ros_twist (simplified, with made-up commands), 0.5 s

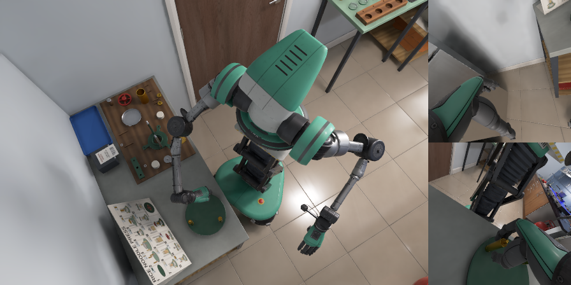R 395 -83 83, 1 0 -100, -91 41 -1, 25, tips 15 27 124, 23 66 126, 6 67 125, -10 40 64, -21 40 58. L 234 441 119, -1 0 -100, -98 -17 1, 96, tips 15 12 123, 21 -106 124, 4 -106 125, -13 -107 122, -28 -104 102. Base. Camera 558 248 1609, -26 -29 -92, -65 76 -5

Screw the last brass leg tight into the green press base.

right_twist: {linear: {x: 0.000, y: 0.000, z: 0.002}, angular: {x: -0.01, y: 0.00, z: 0.43}}
right_gripper: {position: 0.016}
right_thumb: {thumb_x: 0.000, thumb_y: 0.017, thumb_z: 0.000}
right_index: {index_x: 0.000, index_y: 0.000, index_z: 0.000}
right_middle: {middle_x: 0.000, middle_y: 0.000, middle_z: 0.000}
right_ring: {ring_x: 0.000, ring_y: 0.000, ring_z: 0.005}
right_little: {little_x: 0.001, little_y: 0.000, little_z: 0.005}
left_twist: {linear: {x: 0.000, y: 0.000, z: 0.000}, angular: {x: 0.00, y: 0.00, z: 0.00}}
left_gripper: {position: 0.096}
left_thumb: {thumb_x: 0.000, thumb_y: 0.000, thumb_z: 0.000}
left_index: {index_x: 0.000, index_y: 0.000, index_z: 0.000}
left_middle: {middle_x: 0.000, middle_y: 0.000, middle_z: 0.000}
left_ring: {ring_x: 0.000, ring_y: 0.000, ring_z: 0.000}
left_little: {little_x: 0.000, little_y: 0.000, little_z: 0.000}
cmd_vel: {linear: {x: 0.000, y: 0.000}, angular: {z: 0.000}}
